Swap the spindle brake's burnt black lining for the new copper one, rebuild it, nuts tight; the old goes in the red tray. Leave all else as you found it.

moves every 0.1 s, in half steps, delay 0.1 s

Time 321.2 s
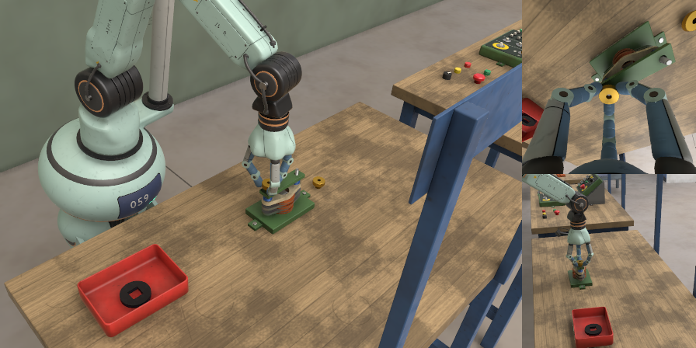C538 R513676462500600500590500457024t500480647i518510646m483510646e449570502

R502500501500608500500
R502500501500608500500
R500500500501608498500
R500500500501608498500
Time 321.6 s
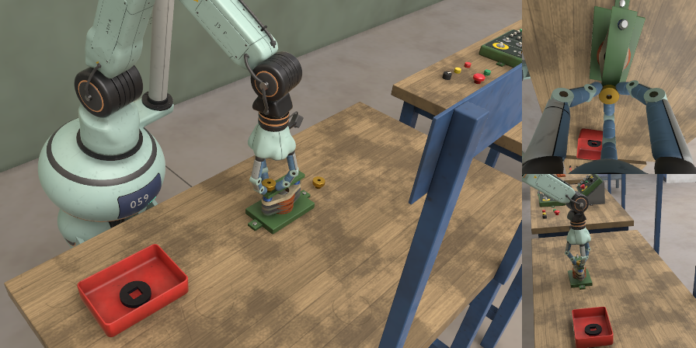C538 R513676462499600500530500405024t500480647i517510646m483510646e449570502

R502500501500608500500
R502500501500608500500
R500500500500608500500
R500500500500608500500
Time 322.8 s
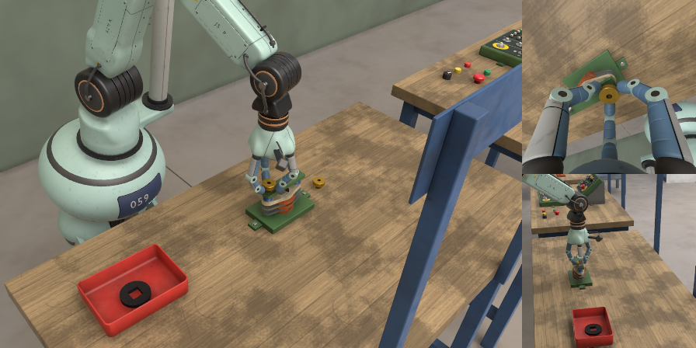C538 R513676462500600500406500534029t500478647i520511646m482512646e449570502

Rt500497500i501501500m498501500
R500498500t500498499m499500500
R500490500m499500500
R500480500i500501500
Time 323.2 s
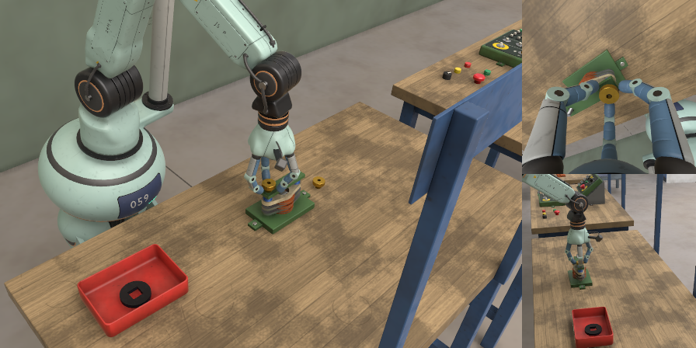C538 R513676462500600500406500534035t500474647i522512646m479513646e449570502

R500470500m499500500
R502466501500494500500
R511468509500464500500i501500500
R522472521500432500500
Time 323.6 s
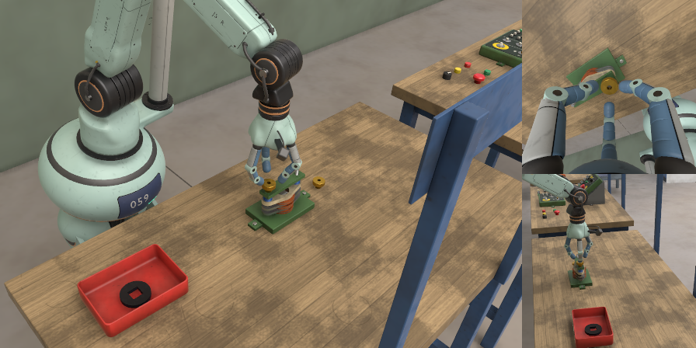C538 R513669462500600500404500529036t500474646i522513646m478513646e447568504

R537480534500412500500
R546488544500402500500
R551494548500396500500
R551498548500396500500
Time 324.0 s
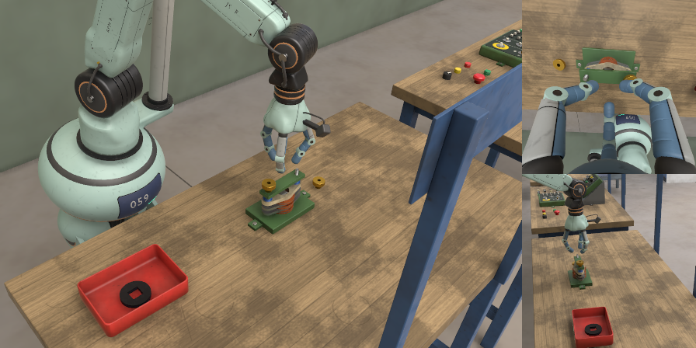C538 R522665470500600499407500462036t500474646i523513646m478513646e448569505

R554500548500394500500
R554504548500396500500
R551510548501396498500
R549520547501396498500
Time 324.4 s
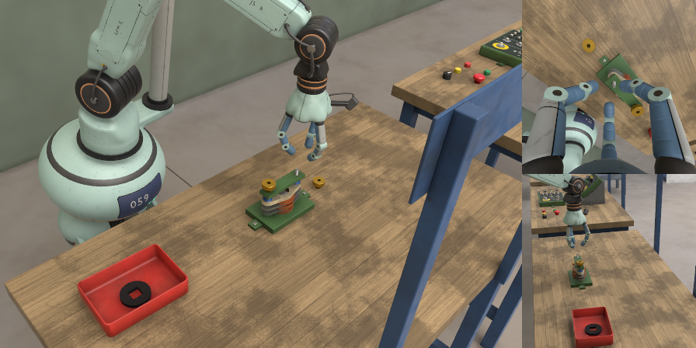C538 R533666481499600499462499407036t500474646i523513646m478513646e455571506

R545532543500394500500
R538544535500396500500
R528556526501394498500
R517564517501398498500
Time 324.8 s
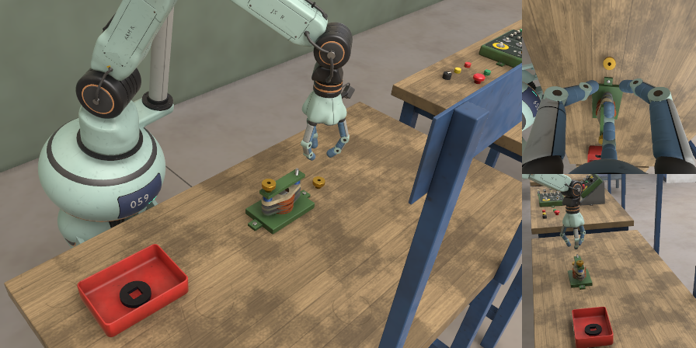C538 R542674490499600499540500408036t500474646i523513646m478513646e463575507

R509568508500408500500
R504566501500424500500
R500552500500454500500
R498534499500480500500
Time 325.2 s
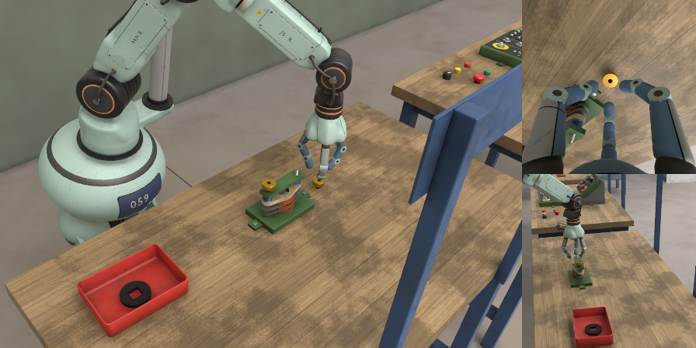C538 R544688491499600500586501449036t500474646i523513646m478513646e470580506

R500516500
R500504500500498500500
hold
hold
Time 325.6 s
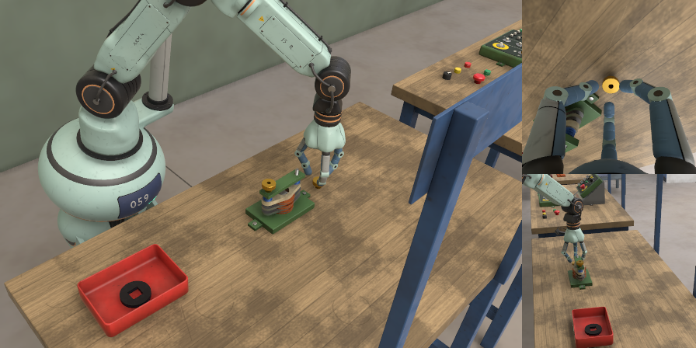C538 R544691491499600500589501454036t500474646i523513646m478513646e472581505

R503508503501500498500
R503518505
R503524505
R502522501
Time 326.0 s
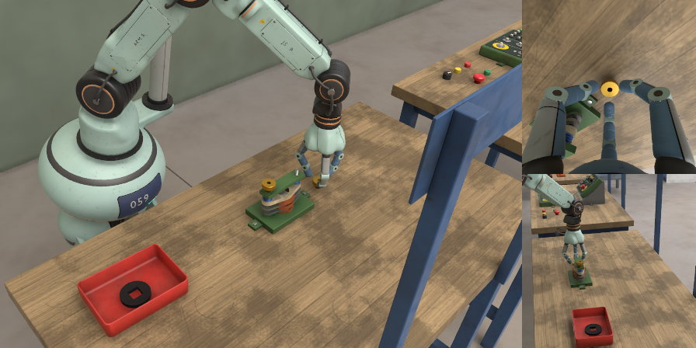C538 R544694492500600500589500454036t500474646i523513646m478513646e473582505

R500518500
R500514500
hold
hold
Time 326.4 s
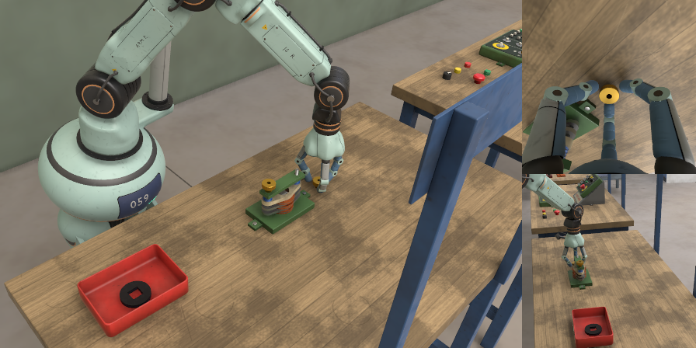C538 R545697492500600500589500454036t500474646i523513646m478513646e475583505

Rt500504500i496498500m504497500
hold
Rt500504500i496498500
Rt500504500i496498500m504498500
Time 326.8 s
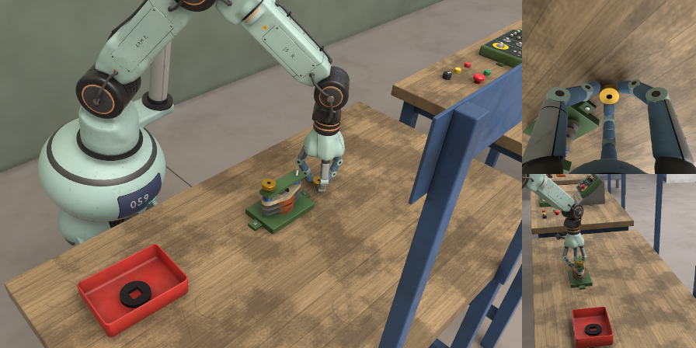C538 R545697492500600500589500454029t500477646i520511646m481511647e475584505

Rt500504500i496498500m504498500
Rt500499500i499500500m501500500
Rt500503498i495497497m506497497
Rt500508496i489494494m511494494
Rt500511496i486492493m514492493
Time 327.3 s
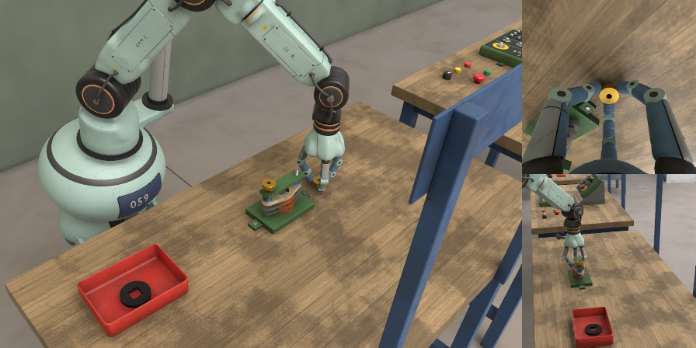C538 R545697492500600500589500454026t500479646i518510646m482510647e475583505

Rt500510496
hold
hold
R500484500
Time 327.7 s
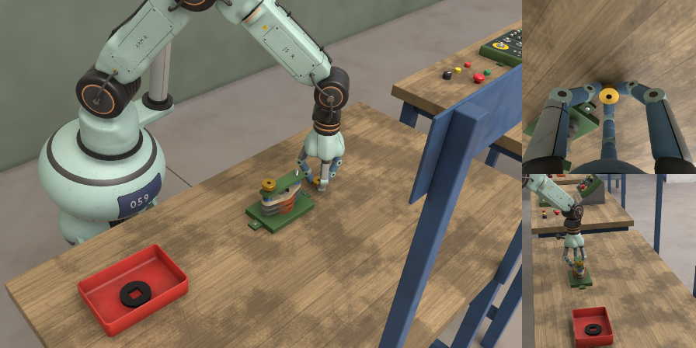C538 R545697492500600500589500454024t500480646i517510646m483510646e475584505

R500466500498496499500
R500450500498466499500
R500440500500430500500
R498438499500408500500
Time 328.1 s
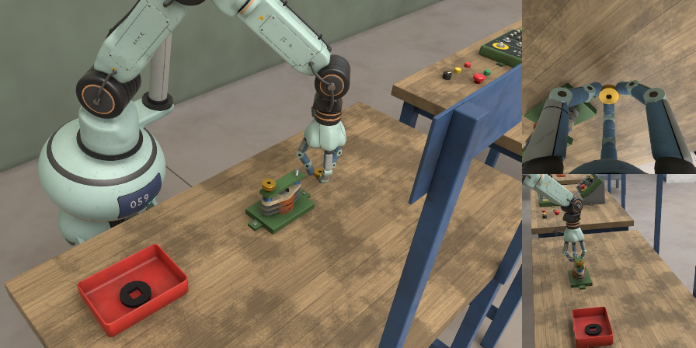C538 R545689492500600500596500471024t500480646i517510646m483510646e472581506

R498436499500396500500
R497436500500392500500
R498436499498392499500
R495438496498392499500
